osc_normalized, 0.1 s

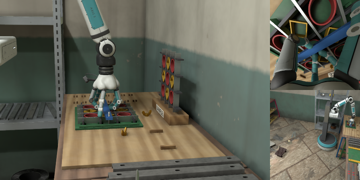R 524 77 44, 2 2 -100, 100 0 2, 23, tips 0 -22 133, 112 -36 129, 11 15 133, -11 15 133, -111 -36 129. Base. Camera 396 -1246 414, 18 96 -21, 98 -18 1

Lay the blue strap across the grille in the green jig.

[0.002, -0.002, -0.002, 0.000, 0.000, 0.000, 0.90, 0.000, -0.031, 0.035, 0.000, 0.000, 0.000, -0.008, 0.027, 0.019, 0.008, 0.027, 0.019, 0.000, 0.000, 0.000, 0.000, 0.000, 0.000]
